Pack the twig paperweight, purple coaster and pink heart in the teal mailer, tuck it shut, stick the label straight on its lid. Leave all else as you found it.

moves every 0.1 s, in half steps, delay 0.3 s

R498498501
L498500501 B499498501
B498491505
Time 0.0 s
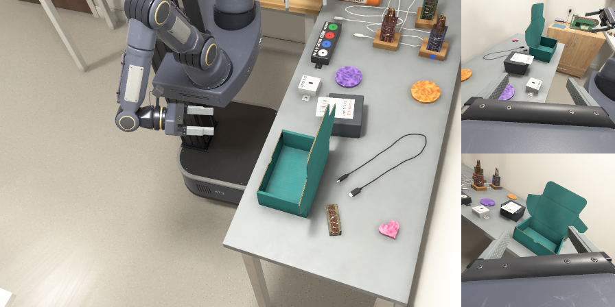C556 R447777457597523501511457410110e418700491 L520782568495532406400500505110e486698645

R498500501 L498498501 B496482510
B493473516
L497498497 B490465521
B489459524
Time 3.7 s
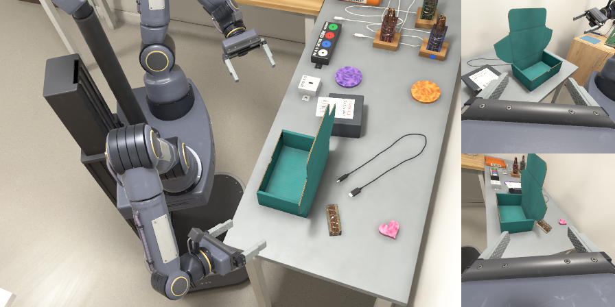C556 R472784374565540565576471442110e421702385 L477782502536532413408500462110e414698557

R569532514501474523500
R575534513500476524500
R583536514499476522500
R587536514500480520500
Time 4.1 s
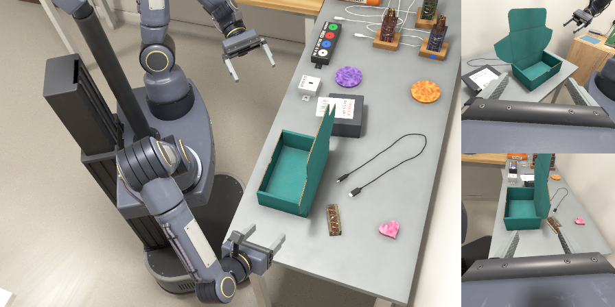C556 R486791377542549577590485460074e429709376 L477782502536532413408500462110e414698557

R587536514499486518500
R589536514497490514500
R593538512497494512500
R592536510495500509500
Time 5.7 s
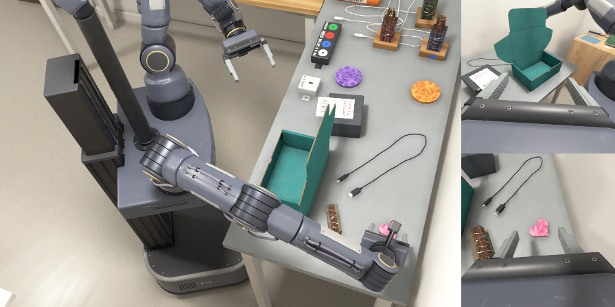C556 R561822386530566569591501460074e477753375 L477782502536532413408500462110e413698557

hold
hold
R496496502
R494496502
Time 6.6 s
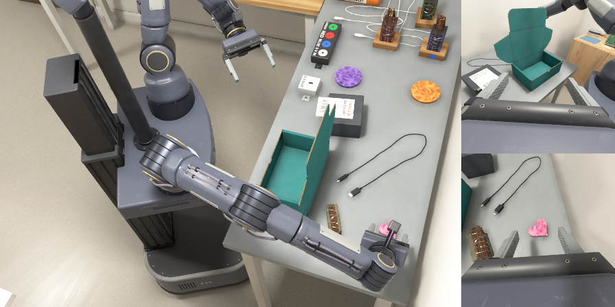C556 R561821386531566569591500459074e477752375 L477782502536532413408500462110e413698557

R511556536500504500500e512528502
R512552532
R508542523
R505528517
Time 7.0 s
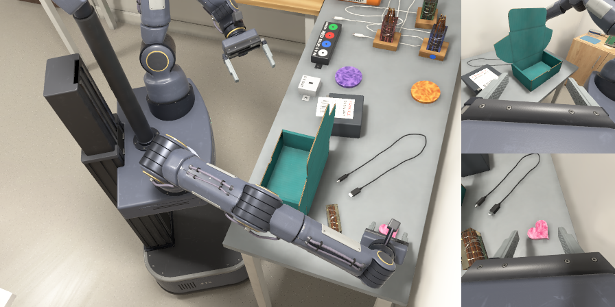C556 R563830391532566568590500457074e478755375 L477782502536532413408500462110e414698557

R502514510
hold
hold
hold
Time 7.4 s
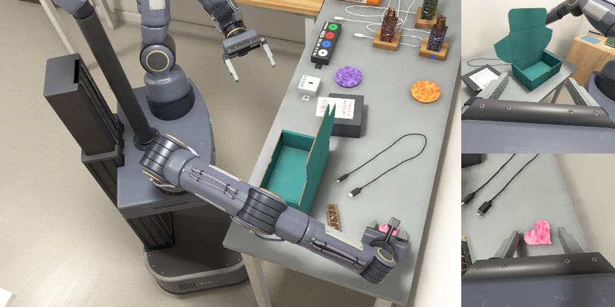C556 R564837395532566568590500457074e480760376 L477782502536532413408500462110e414697557

R498498501500500500460
R498498501500500500460
R498498501500500500460
R498496501499500498460
R496496502499500498460
R498498501500500500490
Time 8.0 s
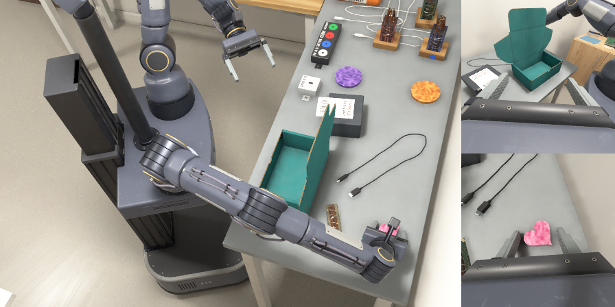C556 R565837395532566568590500457054e481760376 L477782502536532413408500462110e414697557

R498498501500500500490
R498498501500500500490
hold
hold
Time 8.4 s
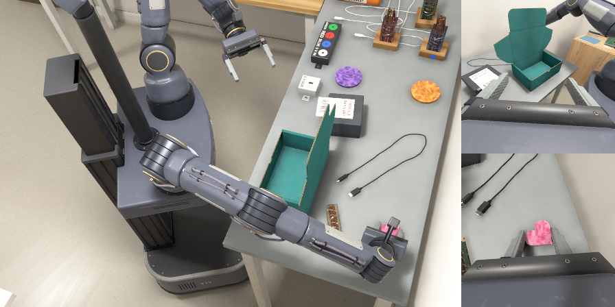C556 R564837395533566568590500457049e480759376 L477782502536532413408500462110e414697557

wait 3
R493472499
R483444496500502500500
R461426491
R441422484500502500500
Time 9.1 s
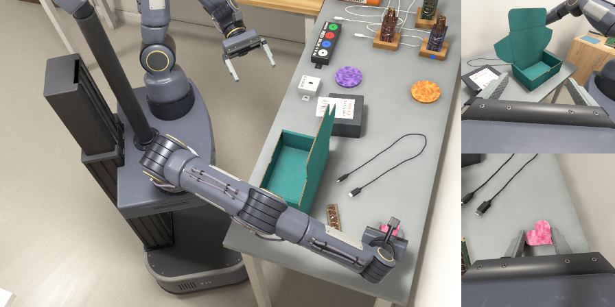C556 R564835395533565568590500457049e480758376 L477782502536532413408500462110e414697557

R429422483
R424420485500502500500
R422422486
R420422487
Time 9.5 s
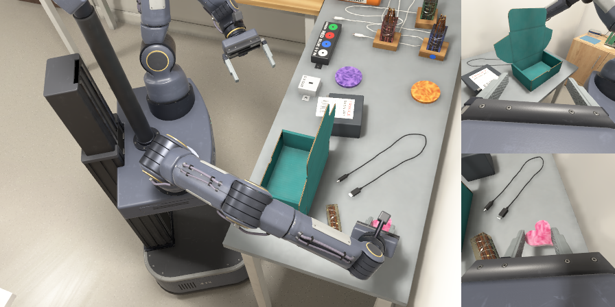C556 R553819391534566567589500455049e469739373 L477782502536532413408500462110e414697557

R419424489502500499500
R418426492
R415426495
R416428502501500502500
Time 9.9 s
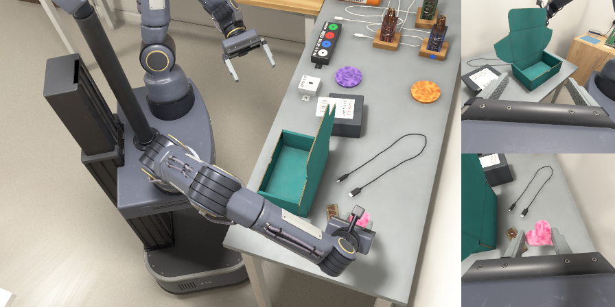C556 R538804389535566567589499454049e458726373 L477782502536532413408500462110e414697557

R414430509501502502500
R411436517
R411444530502502499500
R415456546
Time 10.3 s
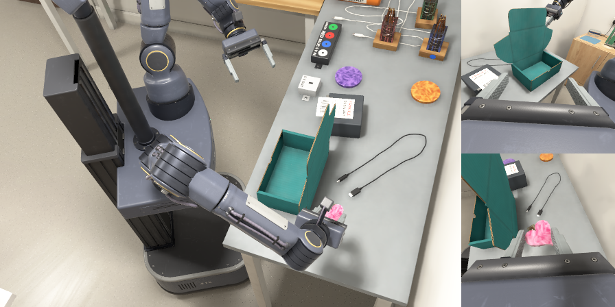C556 R520789388536565566588500453049e442711379 L477782502536532413408500462110e414698557

R426478565
R437498582500500500500
R456518593500502500500
R472534597
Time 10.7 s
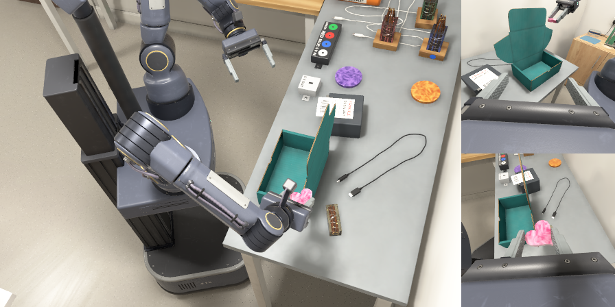C556 R502778396538565566587499451049e425699391 L477782502536532413408500462110e414698557

R489548594503502501500
R502556589
R513564584500502500500
R519568579
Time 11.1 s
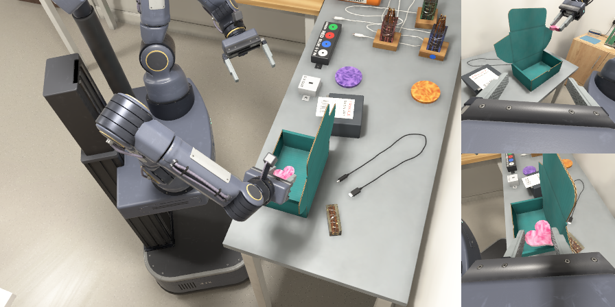C556 R494784416538565566587500450049e416695400 L477782502536532413408500462110e414698557

R527570573
R536572567499502498500e588548442
R538568558e591556443
R534560544502502499500
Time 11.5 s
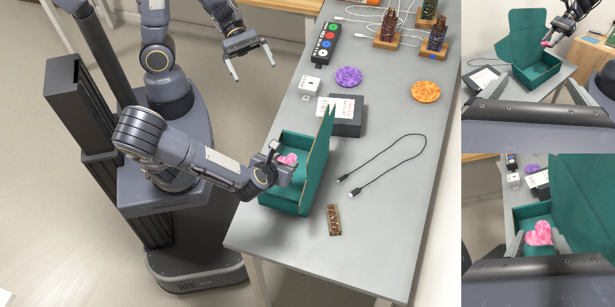C556 R498800436539565566586500449049e428700391 L477782502536532413408500462110e414698557

R519534524
hold
R500498500
hold
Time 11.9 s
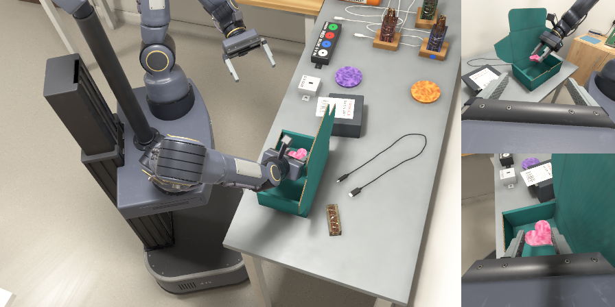C556 R505813446539564566586500448049e445711381 L477782502536532413408500462110e414698557

R501504502
R507526510
R515550520
R517562523
